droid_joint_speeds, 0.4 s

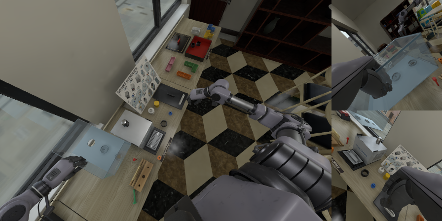R joints -18 58 117 70 -53 -27, 390 -388 248, 0 0 -100, 71 70 0, 16, tips 15 31 125, 22 62 125, 5 62 125, -11 40 66, -27 37 59. L joints -9 61 115 101 -55 -54, 420 329 318, 15 -26 -95, -42 86 -30, 0, tips 15 -39 124, 21 -51 125, 5 -50 124, -11 -49 122, -29 -53 109. Torso joints 613. Base. Camera 208 -33 942, 32 -22 -92, -57 -82 0

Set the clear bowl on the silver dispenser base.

[0.01, -0.01, 0.00, -0.01, -0.01, 0.00, 0.83, 0.000, 0.000, 0.000, 0.000, 0.000, 0.000, 0.000, 0.000, 0.000, 0.000, 0.000, 0.000, 0.000, 0.000, 0.000, 0.27, -0.83, 0.41, -0.94, -0.60, 0.67, 1.00, 0.000, 0.000, 0.000, 0.000, 0.000, 0.000, 0.000, 0.000, 0.000, 0.000, 0.000, 0.000, 0.000, 0.000, 0.000, 0.000, 0.000, 0.000, 0.000]
